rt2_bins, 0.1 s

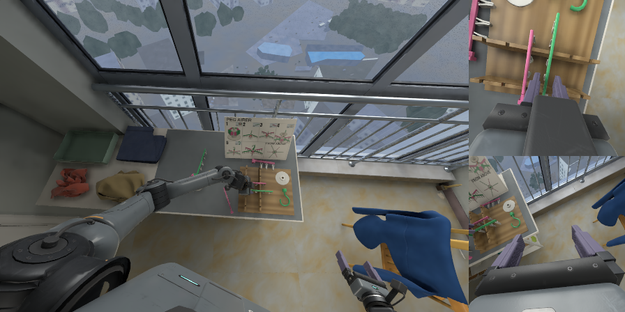R 257 -447 308, 68 4 -74, 3 -100 -3, 94. L 412 0 95, 13 -38 -91, -95 -32 0, 28. Base. Head 22 67. Camera 214 22 1007, 36 15 -92, 37 -93 0

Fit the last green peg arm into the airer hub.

0 128 128 128 128 128 128 0 128 128 123 128 128 128 180 128 128 128 128 128
